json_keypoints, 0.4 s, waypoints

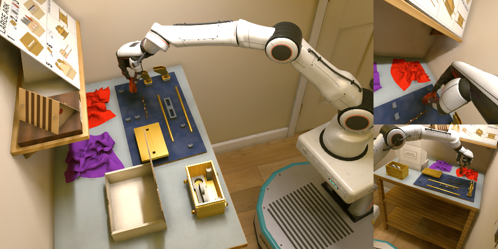R 657 -608 172, 10 -9 -99, 44 -89 13, 6, tips 21 45 176, 22 83 178, 9 63 89, -14 60 80, -31 59 73. Camera 885 507 1136, -25 -61 -76, -89 44 -6
{"arm": {"points": [645.1, -596.7, 290.7, 651.4, -596.1, 170.1, 663.0, -619.6, 173.5], "thumb": [21.5, 45.5, 176.4], "index": [22.5, 83.5, 177.8], "middle": [9.4, 62.9, 89.4], "ring": [-14.1, 59.6, 79.7], "little": [-30.9, 59.2, 72.6]}}

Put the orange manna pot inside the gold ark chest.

{"arm": {"points": [632.8, -499.7, 302.5, 641.9, -505.1, 182.6, 650.9, -522.6, 185.7], "thumb": [22.0, 53.0, 174.5], "index": [23.4, 77.0, 175.9], "middle": [9.3, 63.4, 88.8], "ring": [-14.7, 60.8, 79.1], "little": [-30.2, 58.7, 73.0]}}
